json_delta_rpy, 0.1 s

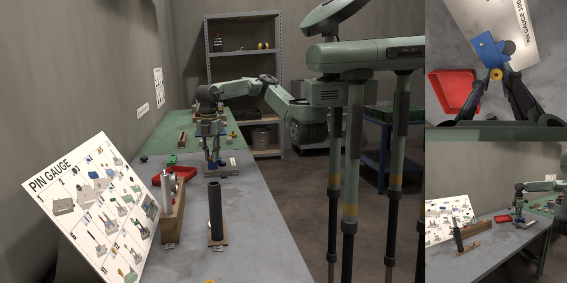R 592 -14 76, 0 0 -100, -97 26 0, 24. Base. Camera 371 1189 446, 17 -95 -25, -99 -16 -7

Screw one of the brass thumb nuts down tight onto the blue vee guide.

{"arm": {"position": {"x": -0.9, "y": -0.3, "z": 0.0}, "rotation": {"roll": 0.0, "pitch": 0.0, "yaw": 12.0}, "grip": 0.34}}
